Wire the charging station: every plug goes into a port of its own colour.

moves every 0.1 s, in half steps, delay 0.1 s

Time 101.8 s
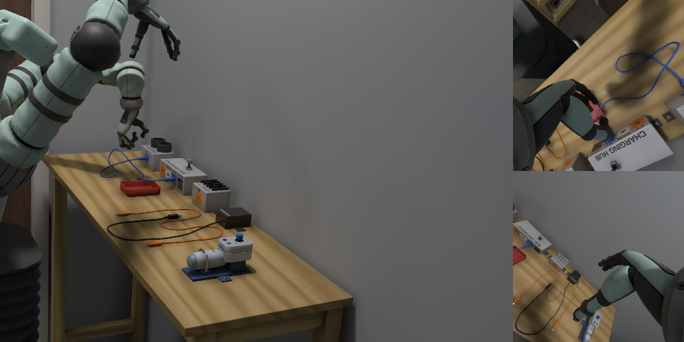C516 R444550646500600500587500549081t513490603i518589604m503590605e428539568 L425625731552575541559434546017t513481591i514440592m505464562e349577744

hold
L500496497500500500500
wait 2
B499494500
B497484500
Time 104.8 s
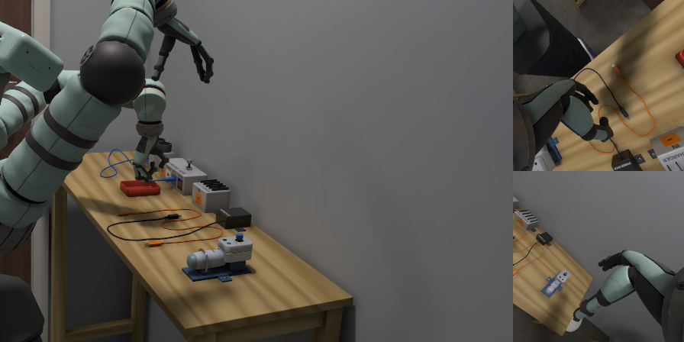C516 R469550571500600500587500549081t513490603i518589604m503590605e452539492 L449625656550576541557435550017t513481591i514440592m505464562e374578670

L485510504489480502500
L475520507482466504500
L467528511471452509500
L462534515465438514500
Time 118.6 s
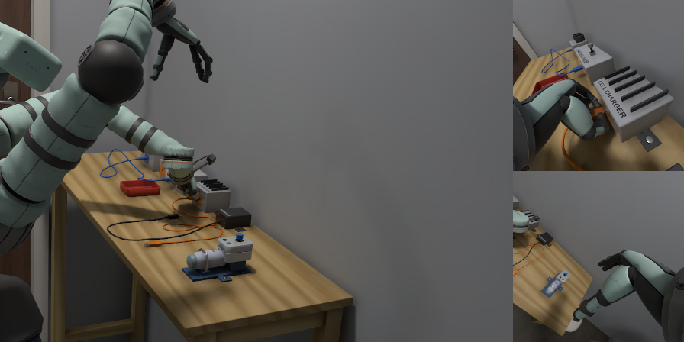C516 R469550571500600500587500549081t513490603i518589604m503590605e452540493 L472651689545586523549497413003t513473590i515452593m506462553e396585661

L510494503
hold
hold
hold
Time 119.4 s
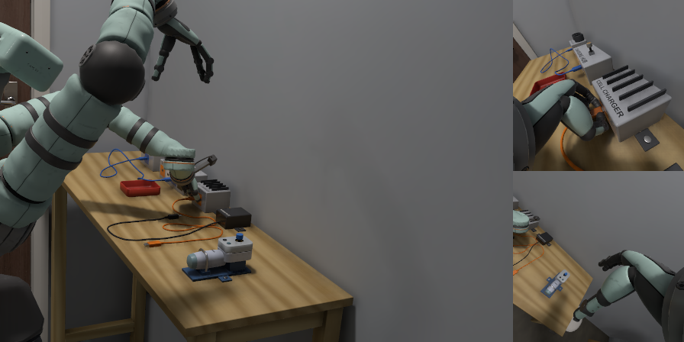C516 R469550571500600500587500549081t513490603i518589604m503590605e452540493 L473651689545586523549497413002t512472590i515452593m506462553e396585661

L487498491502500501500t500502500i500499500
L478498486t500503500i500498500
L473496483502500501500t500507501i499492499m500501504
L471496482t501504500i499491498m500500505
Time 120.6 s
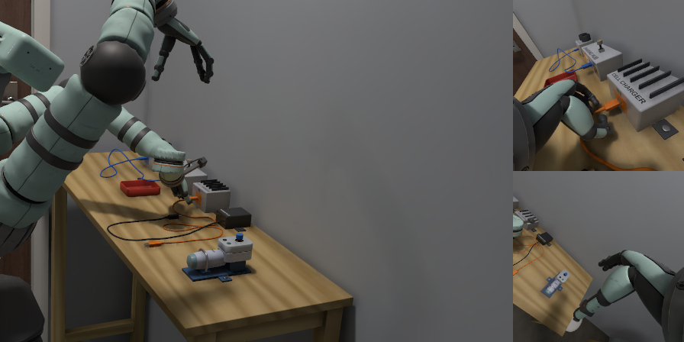C516 R469550571500600500587500549081t513490603i518589604m503590605e452539493 L466652685544587525549500413012t514478590i514443592m505463562e392582663

L498498499t500498500i500503500
L498500499t501496500i501505500
hold
Lt500497500i500505500
L498496499i500505500
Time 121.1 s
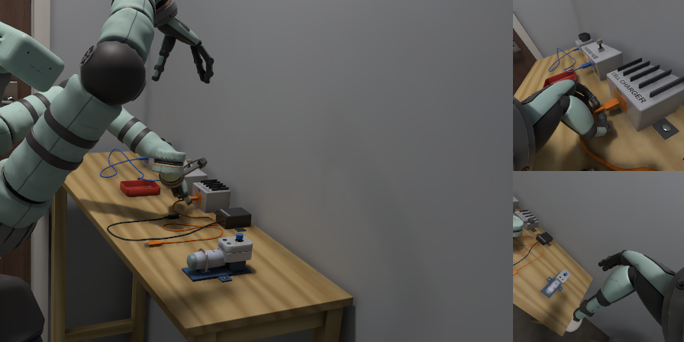C516 R469550571500600500587500549081t513490603i518589604m503590605e452539493 L466652685543587525549500413007t515475590i515447592m506463562e393582663

Lt500498500i501505500
Lt500498500i501505500
Lt500498500i501505500
L501496498t500497500i500505500
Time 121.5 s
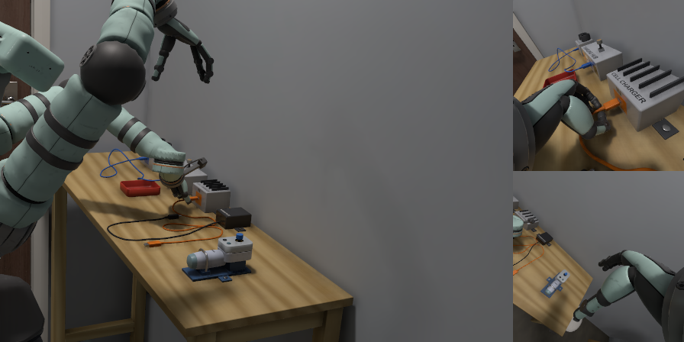C516 R469550571500600500587500549081t513490603i518589604m503590605e452539493 L466652685543587525549500413002t515472590i516452592m506463562e393582663

L504494501t500496500i500499500
L506494502t500496500
L508496503t501498499i501504498
L510496503t501497498i501508497m500500498
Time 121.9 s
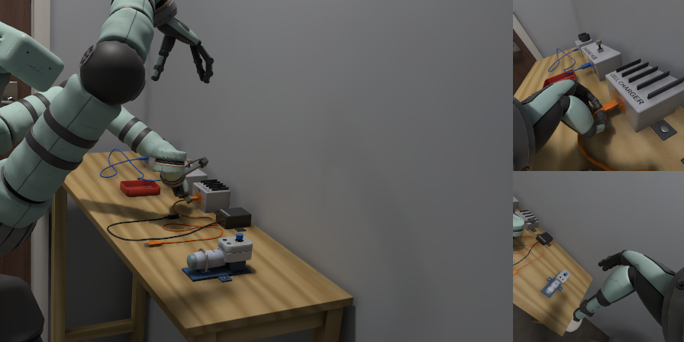C516 R469550571500600500587500549081t513490603i518589604m503590605e452539493 L466652685543587525550500413000t514469590i516453592m506463562e393582662

L510498503t502495496i502511495m500500497
L510498503t501494497
L510496503m500500497
hold
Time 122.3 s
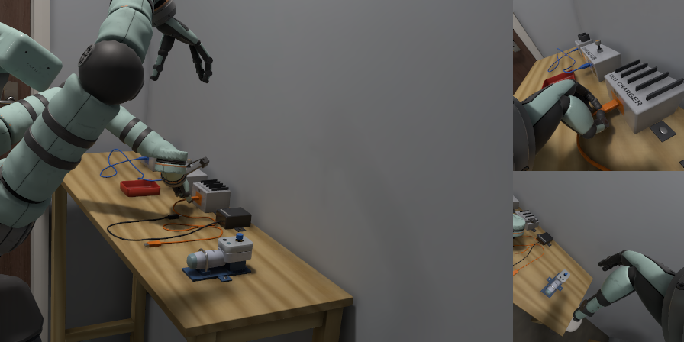C516 R469550571500600500587500549081t513490603i518589604m503590605e452540493 L467652685543587525550500413000t515469590i516455591m506463560e394583662

Lm500500497
hold
hold
L513498502m500500498
hold
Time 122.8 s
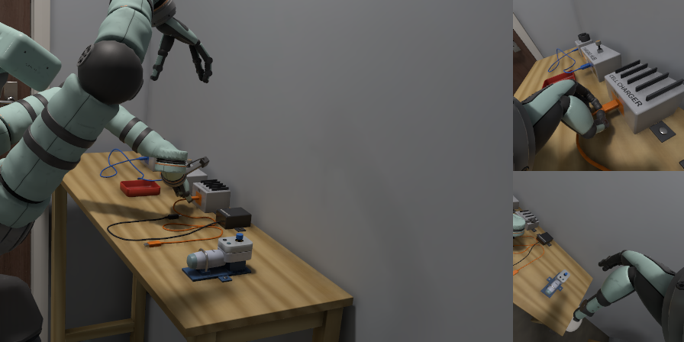C516 R468550571500600500587500549081t513490603i518589604m503590605e452540493 L467652685543587525550500413000t515469590i516455591m506463556e394583662

L515498503
Lm500499498
L516498504
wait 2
L507498500t501495498i501506497
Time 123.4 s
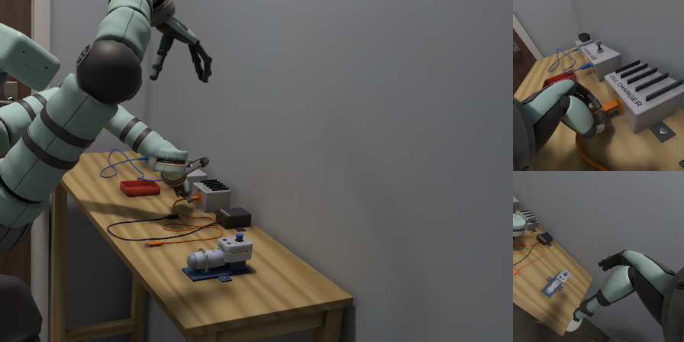C516 R468550571500600500587500549081t513490603i518589604m503590605e452540493 L467652685543587525550500413000t515469590i516455591m506462553e394583662

L500498497t500502500i500498499m500501504
L497498498t500509500i499488500m500501507
L492496497t499512502i498485501m499500506
L491488496t499513502i498485501m499500505
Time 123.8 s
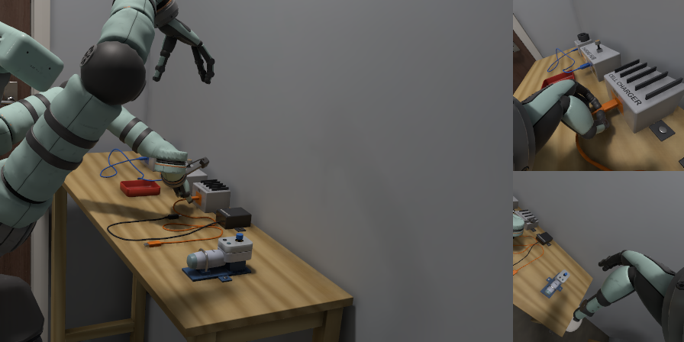C516 R469550571500600500587500549081t513490603i518589604m503590605e452540493 L467652685544587525549500413000t515470589i516454590m506463555e393582662

L489482495t500506500i499493500m500500504
L484472488i500499500
L480462480t500499500m500500501
L478458462500498500500
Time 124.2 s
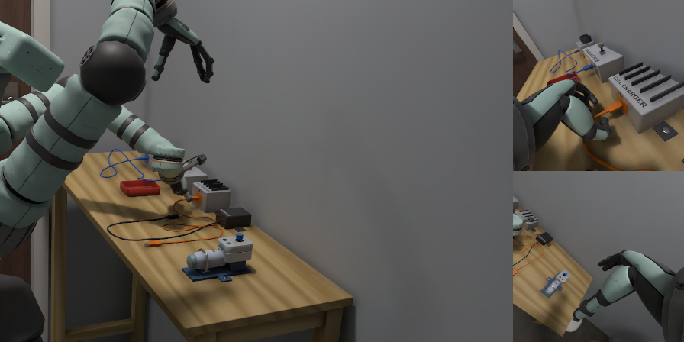C516 R469550571500600500587500549081t513490603i518589604m503590605e452539492 L465649684544587525549500413018t514482590i514439591m505463562e391580663

L477464439
L483488421499496502500
L488512415
L493530428500498500500
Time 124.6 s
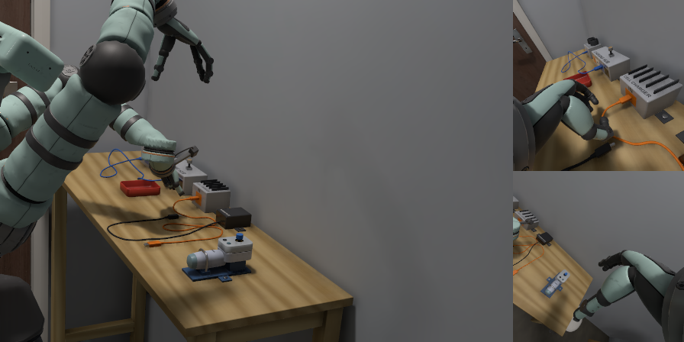C516 R469550571500600500587500549081t513490603i518589604m503590605e452539493 L460643672543587525551500414017t514481591i514440592m505463562e390573661

L496538450500498500500
L497530473
L495516489
L497506498
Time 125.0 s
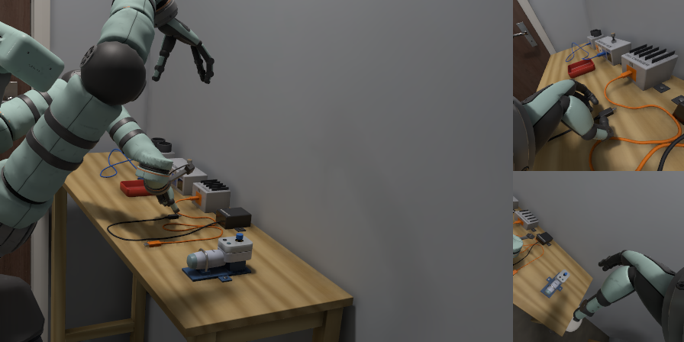C516 R469550571500600500587500549081t513490603i518589604m503590605e452540493 L459650661543587526552500415017t514481591i514440592m505463562e397576657

L498502499
hold
L498498499
hold
hold
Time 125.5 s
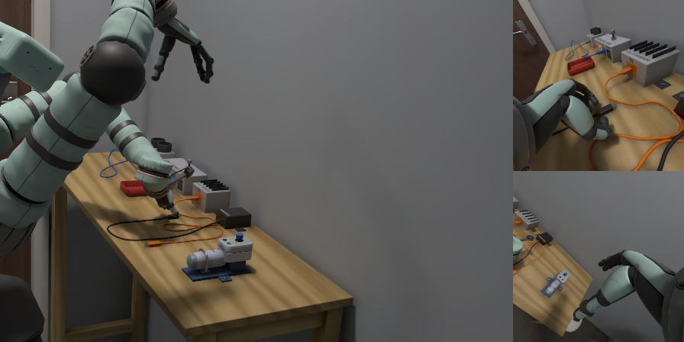C516 R469550571500600500587500549081t513490603i518589604m503590605e452539493 L459652660543587526552500415017t514481591i514440592m505463562e397577657

L500504507500502500500
L501512513500504500500
L501520516498506499500
L501524516498506499500
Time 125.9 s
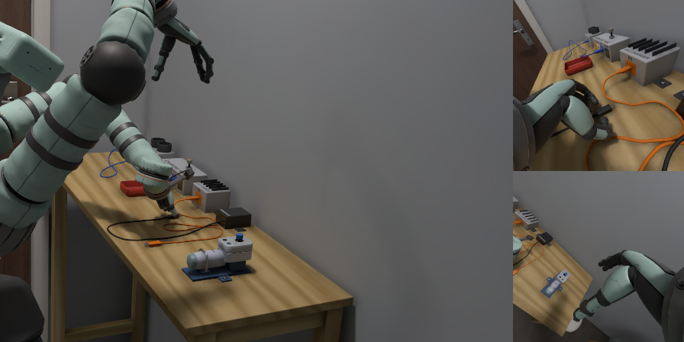C516 R469550571500600500587500549081t513490603i518589604m503590605e452539493 L460654662543587525550500413017t514481591i514440592m505463562e397578658

L500518507
L499510502
L498504499
hold
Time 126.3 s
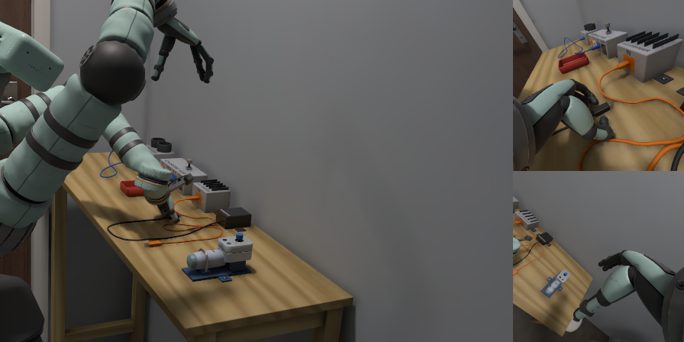C516 R469550571500600500587500549081t513490603i518589604m503590605e452539493 L460658664544587523548499413017t514481591i514440591m505463562e396581660

hold
hold
Lt500498500i500502501
Lt500496500i500504501
Li500505501
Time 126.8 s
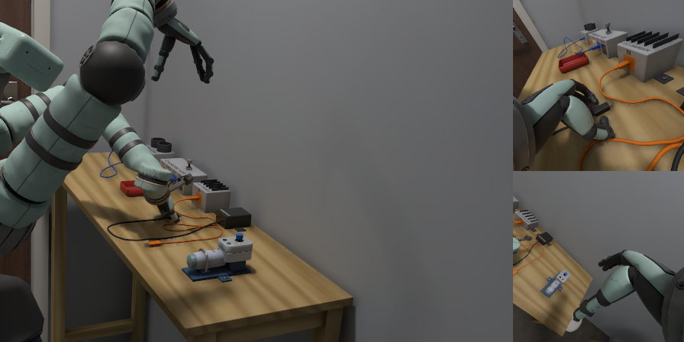C516 R469550571500600500587500549081t513490603i518589604m503590605e452540493 L460658664544587523548499413017t515481590i514440591m505463562e396581660

Lt500496500i500505500
Li500505500
hold
Lt499497500i500504501
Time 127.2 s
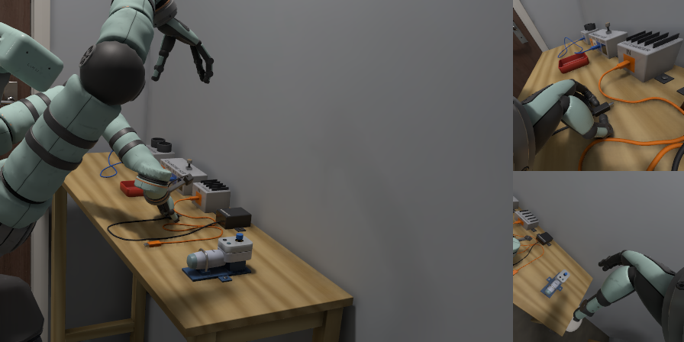C516 R469550571500600500587500549081t513490603i518589604m503590605e452540493 L460658664544587523548499413011t515478590i515445591m505463562e396581660

Li500504501
Lt499497500i500504501
Lt500497500i501505500
Lt500497500i501505500
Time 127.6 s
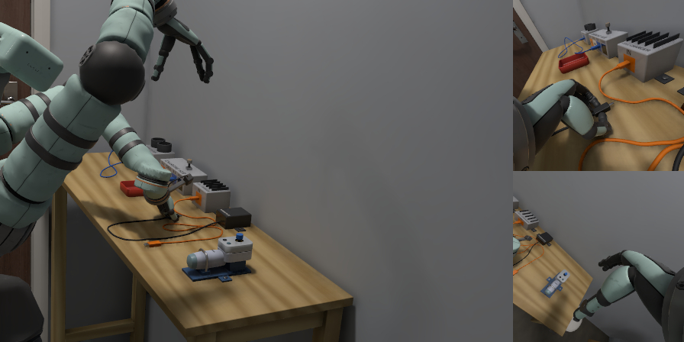C516 R469550571500600500587500549081t513490603i518589604m503590605e452540493 L460658664544587524549499413005t515474590i515450591m505463562e396581660

Lt500501500i500501500
Lt500497498i500503498m500500499
Lt500492496i501508495m500500497
Lt501489495i502510494
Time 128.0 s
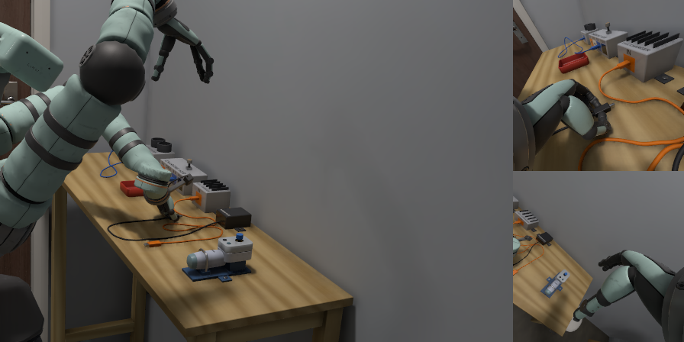C516 R469550571500600500587500549081t513490603i518589604m503590605e452540493 L460658664544587524548499413003t515474590i516452591m505463562e396581660

Lm500500497
Lt501488495i502511495m500500497
hold
Li501511494m500500497
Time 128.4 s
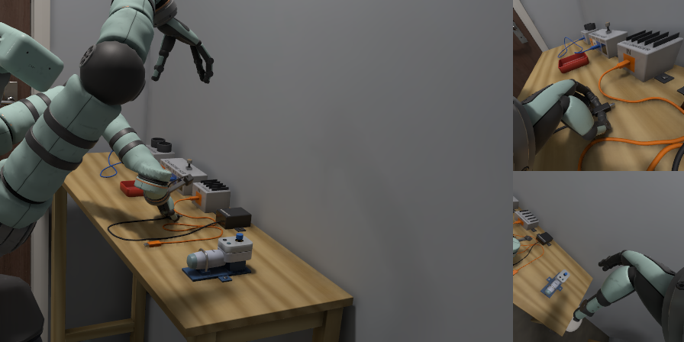C516 R469550571500600500587500549081t513490603i518589604m503590605e452540493 L460658664544587523548499413002t515473590i516452591m505463558e396581660

hold
L498498499
L498492499m500500498
L498478503
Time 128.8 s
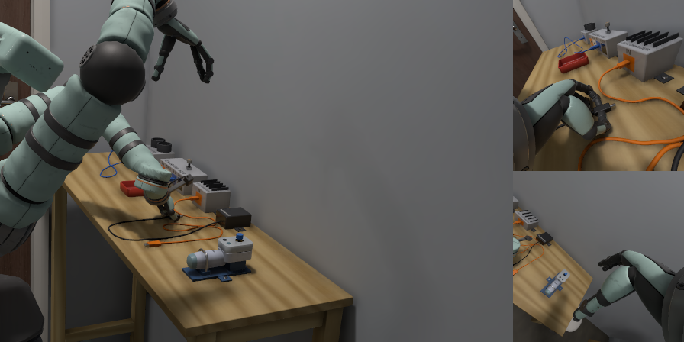C516 R469550571500600500587500549081t513490603i518589604m503590605e452540493 L460658664544587523548499413002t515472590i519452591m505463555e396581660

L494464508t501493497i498508496m500499498
L489454519t501496498i498505497
L484448535
L477448555500498503500i500505497
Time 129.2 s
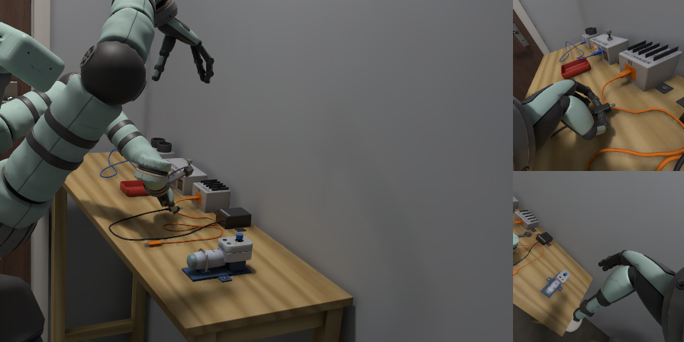C516 R469550571500600500587500549081t513490603i518589604m503590605e452539493 L459653666544587523548499413002t515472590i517452592m505463553e393577661

L470454572
L465466583
L462480586500498500500
L460494587499496502500
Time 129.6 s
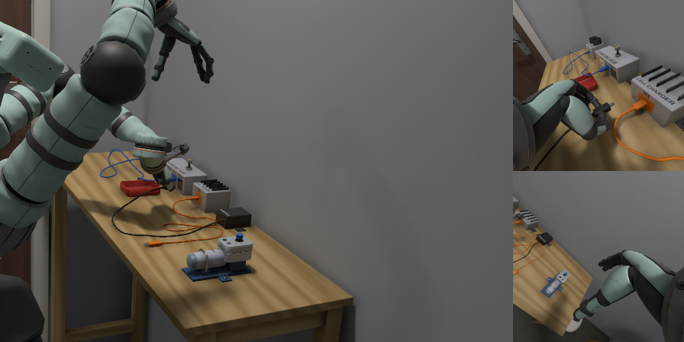C516 R469550571500600500587500549081t513490603i518589604m503590605e452539493 L453642682543587523549499413003t516473590i515452591m505462553e380573665

L458506586
L464518577502498501500
L470526565502498501500
L482528549
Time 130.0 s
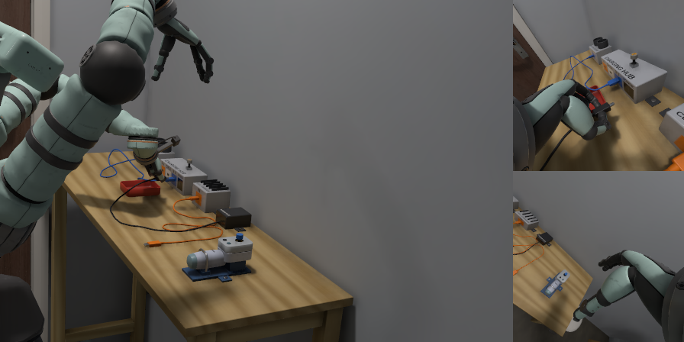C516 R469550571500600500587500549081t513490603i518589604m503590605e452540493 L445643699541588523551499414003t516473590i515452591m505462553e370576670

L493524534
L500514517
L502506504
L501500498
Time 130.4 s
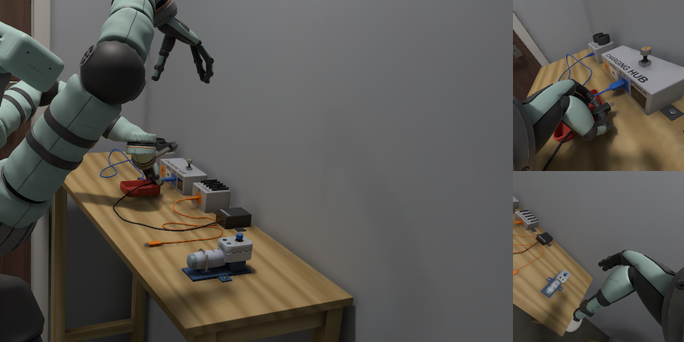C516 R469550571500600500587500549081t513490603i518589604m503590605e452540493 L443650710541588524551500414003t516473590i515452591m505462553e369580672

hold
L500498497
hold
hold
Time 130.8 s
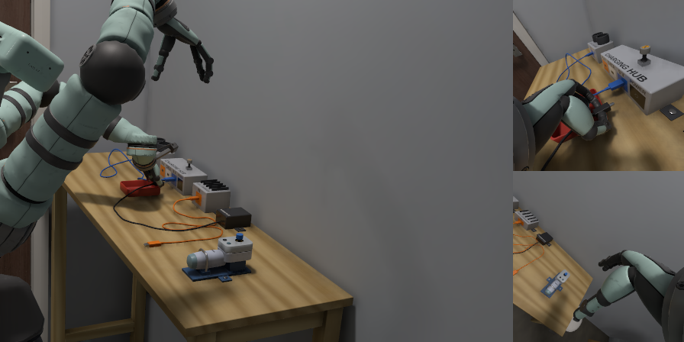C516 R469550571500600500587500549081t513490603i518589604m503590605e452539493 L443651710541588524551500414003t516473590i515452591m505462553e370581672

hold
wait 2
L501496496
hold
hold
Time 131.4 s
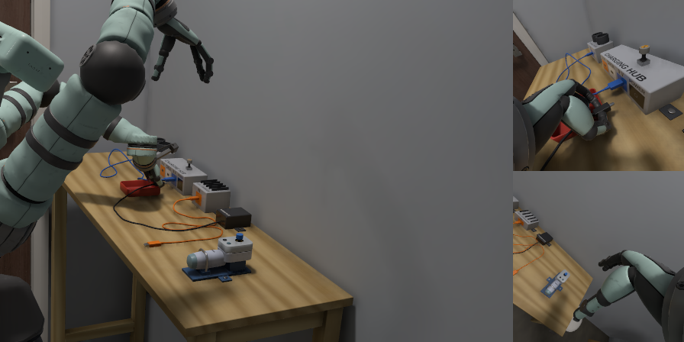C516 R469550571500600500587500549081t513490603i518589604m503590605e452539493 L443651710541588524551500414003t516473590i515452591m505462553e370581672

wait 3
L506496502500502503500t500494498i501506497
L516498509500504503500t500492497i501508496
L527500514502506501500
L530500517502508501500t501491496i502509495
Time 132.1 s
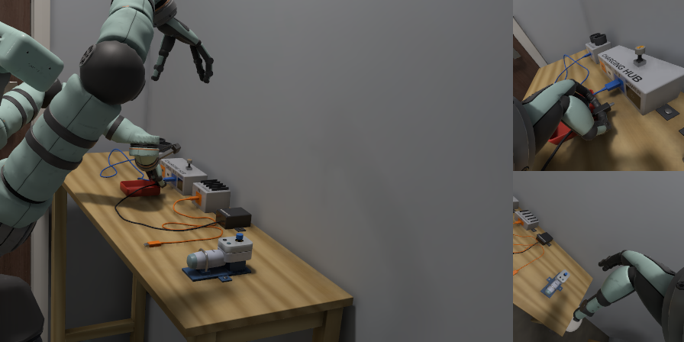C516 R469550571500600500587500549081t513490603i518589604m503590605e452539493 L445651711540589524550500413003t516473590i515452592m505462553e372581671

L522498511t501490496i502510495
L511496505t501488494i503512493
L506494502t500491496i501509495
hold
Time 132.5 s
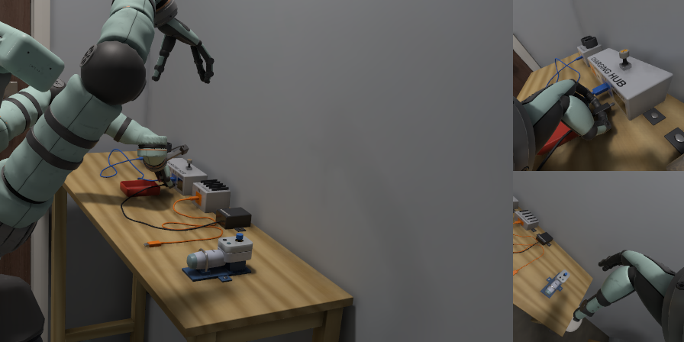C516 R469550571500600500587500549081t513490603i518589604m503590605e452539493 L450652714540589523547501412003t516473590i515453592m505462553e376583671

L500496500
hold
hold
hold
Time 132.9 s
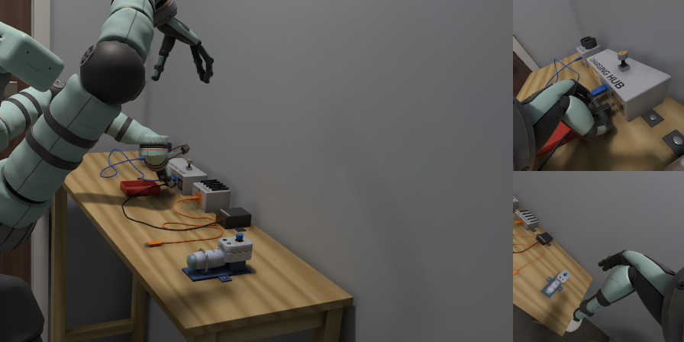C516 R469550571500600500587500549081t513490603i518589604m503590605e452539493 L451651714540589523547501412003t515473590i515453592m505462553e377584671

L498498496505506494500
L500498497509510487500
L502498501507506490500
L503496502
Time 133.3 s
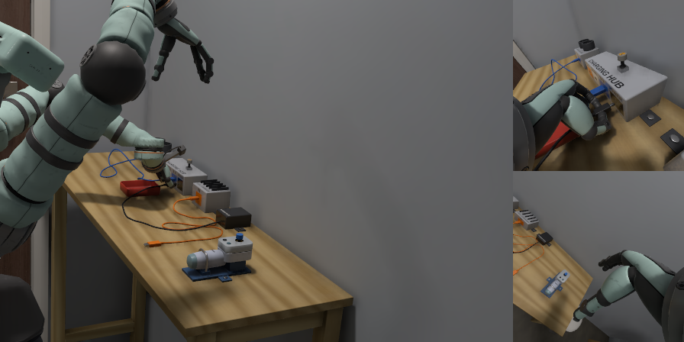C516 R469550571500600500587500549081t513490603i518589604m503590605e452539493 L451652714546585524543502410003t515473590i515453592m505462553e374584672

L504494501
L504496498
L503498500
hold
